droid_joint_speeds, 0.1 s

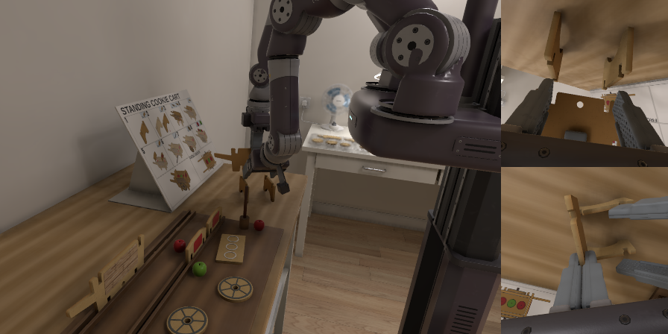R joints -7 29 40 97 0 14 -21, 399 -145 132, 1 0 -100, -47 88 0, 5. L joints -31 47 51 91 -27 -57 -5, 372 -96 84, 38 -67 -64, 87 49 0, 71. Torso joints 883. Base. Camera 187 820 432, 21 -92 -33, -97 -25 7

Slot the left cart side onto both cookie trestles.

[0.01, -0.03, 0.01, 0.02, 0.10, -0.03, -0.14, 0.95, 0.00, 0.00, 0.00, 0.00, 0.00, 0.00, 0.00, 0.25, 0.000, 0.000, 0.000, 0.00]
